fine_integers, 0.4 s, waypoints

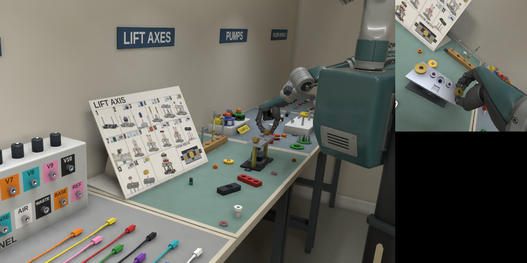R 490 -124 122, -1 0 -100, 90 43 -1, 18, tips 13 30 124, 24 63 125, 6 63 126, -10 40 62, -21 40 56. Base. Camera -513 929 504, 78 -57 -27, -58 -82 5
49003,-12405,12168,-16714,-26511,105,1782,1298,3024,12408,2439,6273,12540,598,6341,12558,-977,3978,6201,-2133,3979,5588,0,0,0

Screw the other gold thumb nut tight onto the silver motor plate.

49016,-12462,11921,-25993,-17537,154,331,1698,4425,12008,2322,5597,12419,589,5636,12326,-973,3982,5811,-2101,4036,5299,0,-8,-5
